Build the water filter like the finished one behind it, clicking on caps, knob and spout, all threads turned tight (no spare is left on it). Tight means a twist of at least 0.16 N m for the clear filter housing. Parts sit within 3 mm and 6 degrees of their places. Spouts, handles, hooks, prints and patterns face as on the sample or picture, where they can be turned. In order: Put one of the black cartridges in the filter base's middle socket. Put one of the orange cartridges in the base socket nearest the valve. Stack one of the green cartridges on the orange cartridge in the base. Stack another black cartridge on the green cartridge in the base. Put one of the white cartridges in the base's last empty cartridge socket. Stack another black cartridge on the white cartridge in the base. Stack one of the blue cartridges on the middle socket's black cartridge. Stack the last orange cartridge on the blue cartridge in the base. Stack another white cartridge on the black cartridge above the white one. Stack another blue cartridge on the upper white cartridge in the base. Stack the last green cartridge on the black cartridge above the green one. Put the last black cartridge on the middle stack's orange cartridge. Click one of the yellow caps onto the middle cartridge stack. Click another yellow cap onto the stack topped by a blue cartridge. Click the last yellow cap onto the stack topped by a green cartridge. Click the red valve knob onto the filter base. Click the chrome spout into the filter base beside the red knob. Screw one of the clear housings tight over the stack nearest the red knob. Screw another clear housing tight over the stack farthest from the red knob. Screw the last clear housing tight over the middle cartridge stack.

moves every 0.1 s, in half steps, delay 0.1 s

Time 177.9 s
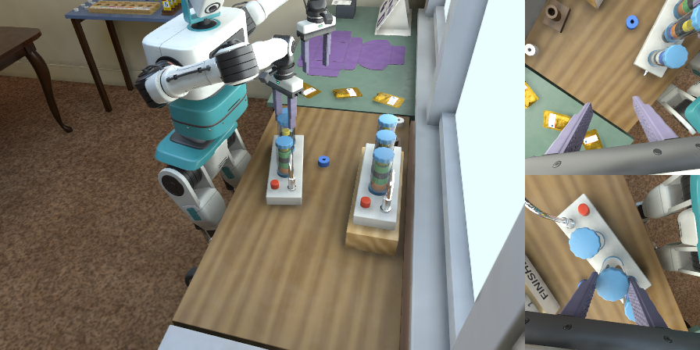C542 R506694530500600500438500578054e478604463 L536673586500600500412500452074e527620659

R500522500
R500510500500506500500
R500504500500540500500e498488508
R502502496500578500500
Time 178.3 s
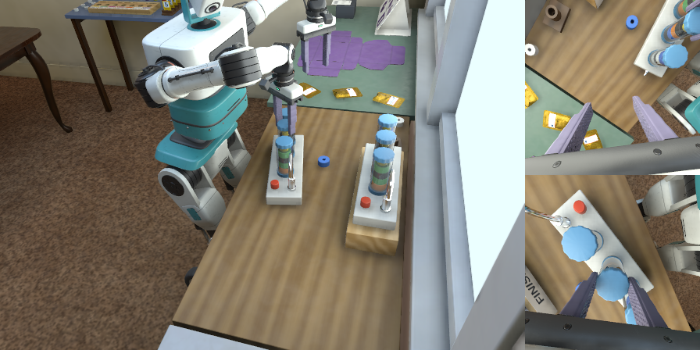C542 R505699531500600500442500582054e480607464 L536673587500600500412500452074e527620659

R502502496500594500500
R502502496499598502500
R502502496499598502500
R502502496500598500500e494472515
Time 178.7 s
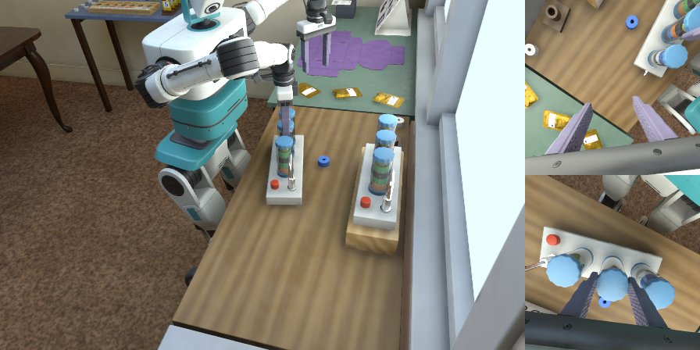C542 R505699531500600500508500600054e479603466 L536673586500600500412500452074e527621659

R502502496500598500500
R502502496500598500500
R502502496500598500500
R502502496500598500500
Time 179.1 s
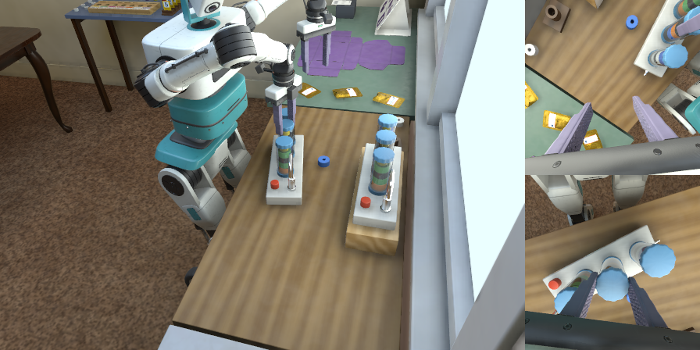C542 R505699531500600500573500569054e477597470 L536673586500600500412500452074e527620659

R502502496500598500500e488468527
R502502496499592502500
R502502496499558502500
hold
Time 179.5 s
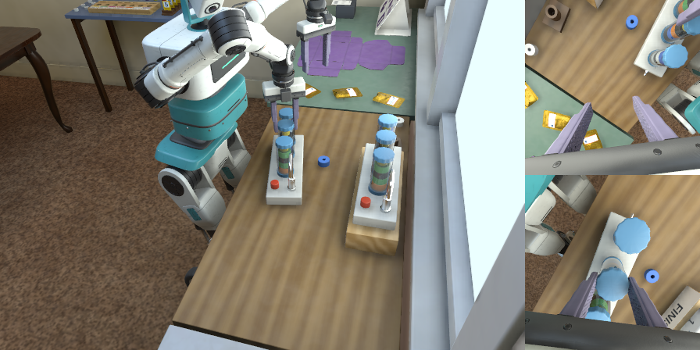C542 R505699531500600501600500508054e475591475 L536673587500600500412500452074e527621659

R500502496499504502500
hold
hold
R500502496499500502515
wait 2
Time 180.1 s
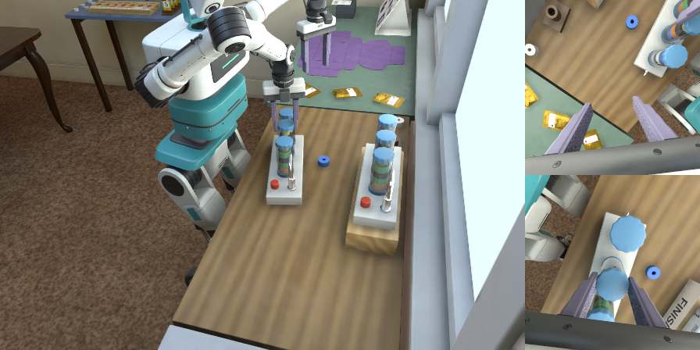C542 R505699531500600501600500504054e475590475 L536673586500600500412500452074e527620659

hold
hold
hold
hold
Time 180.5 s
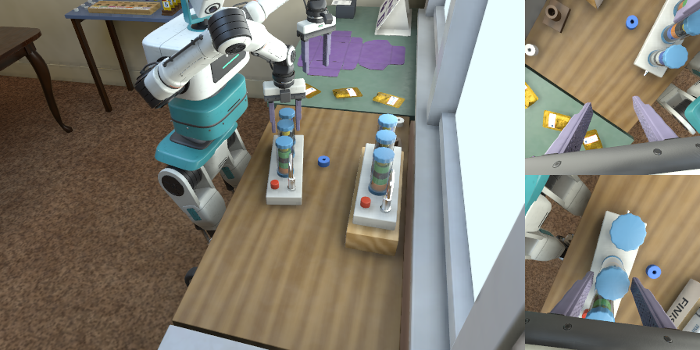C542 R506699530500600500600500504069e475590475 L536673586500600500412500452074e527621659

hold
R499500502500494500500
R499500502500458500500
R499500502498418499500
R502500501501402498500
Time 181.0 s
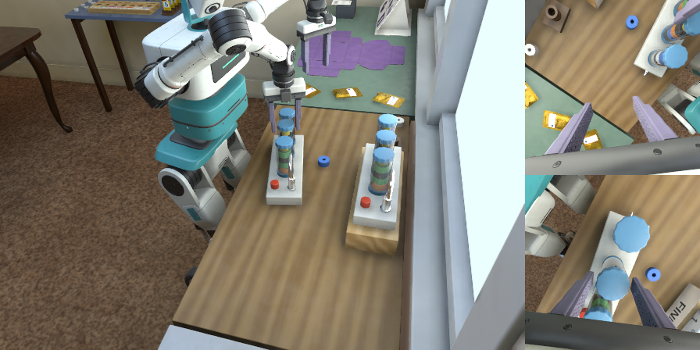C542 R505699531499600500598500517069e475591474 L536673586500600500412500452074e527620659

R500500500501400498500
R501500498500398500500
R500500500500398500500
R500500500500400500500
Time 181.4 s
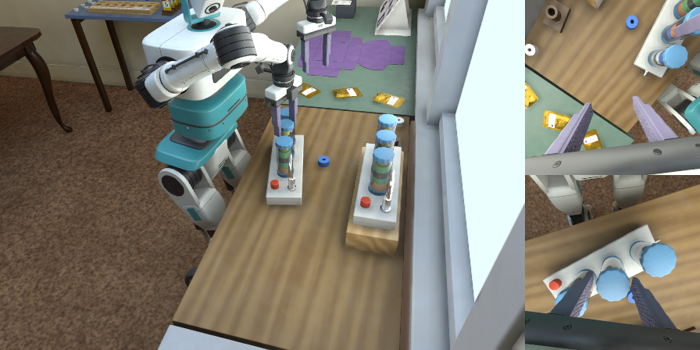C542 R505699531500600500559500580069e478598469 L536673586500600500412500452074e527621659

R498500499500398500500
R500500500501398498500e504518488
R502500501501400498500
R500500500500400500500
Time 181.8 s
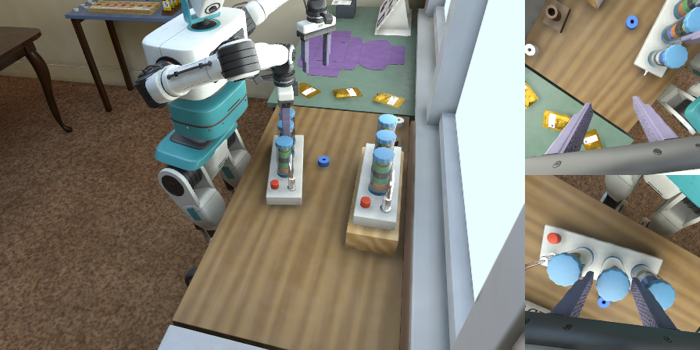C542 R505699531500600500486500599069e479604466 L536673586500600500412500452074e527620659

R500500500500398500500
R500500500500398500500
R500500500501398498500
R500498500501400498500
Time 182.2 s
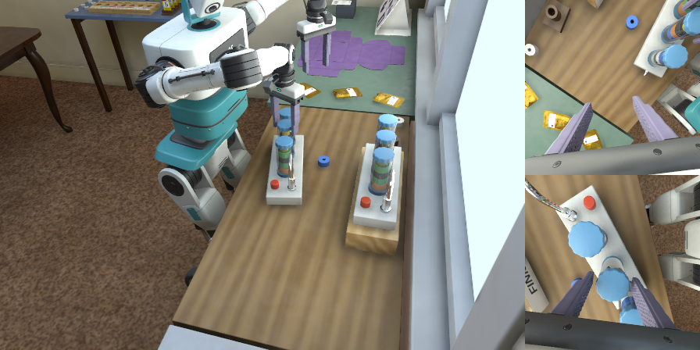C542 R505699531500600500421500562069e480609464 L536673586500600500412500452074e527620659

R500500500500400500500e502510496
R500500500500398500500
R500500500500398500500
R500500500500398500500
